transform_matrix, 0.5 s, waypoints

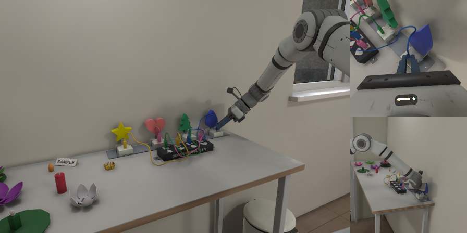R 795 -28 52, 37 61 -70, 85 -52 0, 11. Camera -40 432 339, 93 -28 -25, -29 -96 -2
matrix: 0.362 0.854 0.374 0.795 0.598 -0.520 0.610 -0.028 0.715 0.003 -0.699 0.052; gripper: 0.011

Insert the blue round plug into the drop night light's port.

matrix: 0.364 0.854 0.373 0.794 0.600 -0.521 0.607 -0.028 0.712 0.002 -0.702 0.044; gripper: 0.000
